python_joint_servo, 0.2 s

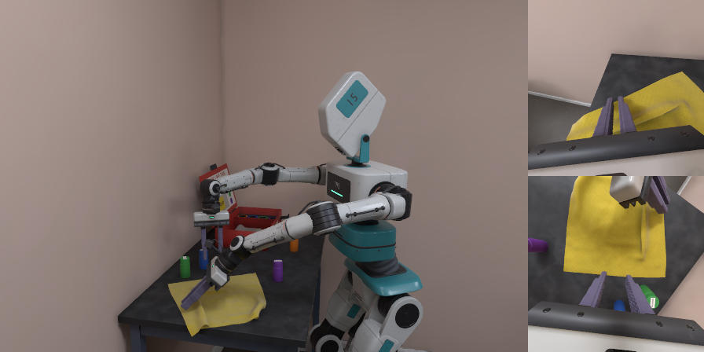R joints 95 2 -101 37 -74 84 -54, 618 -56 101, 0 9 -100, 100 -4 0, 45. L joints 92 22 -121 71 -127 35 74, 728 145 29, 70 -8 -71, -11 -99 0, 12. Torso joints 323. Base. Camera 756 1310 669, -23 -95 -19, -97 24 0
right.servo_j([1.655, 0.037, -1.768, 0.651, -1.290, 1.470, -0.934])
right.gripper.move(0.045)
left.servo_j([1.609, 0.383, -2.113, 1.237, -2.213, 0.616, 1.285])
left.gripper.move(0.012)
torso.move(0.323)
base.move(0.000, 0.000, 0.000)

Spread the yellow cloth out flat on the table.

left.servo_j([1.581, 0.376, -2.110, 1.215, -2.241, 0.605, 1.298])
